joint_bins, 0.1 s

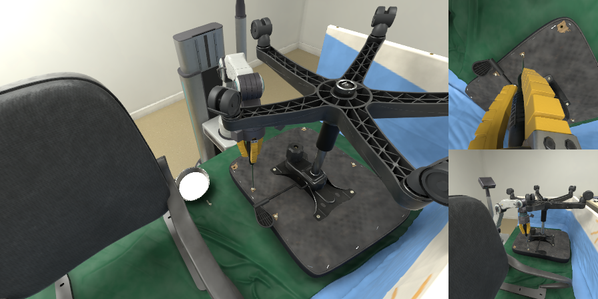R joints 25 23 58 91 90, 471 -191 990, 12 -6 -99, -90 42 -14, 16. Torso joints 263. Camera 837 -494 1549, -59 33 -74, 56 82 -9

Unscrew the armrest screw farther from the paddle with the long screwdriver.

128 127 129 127 85 11 128
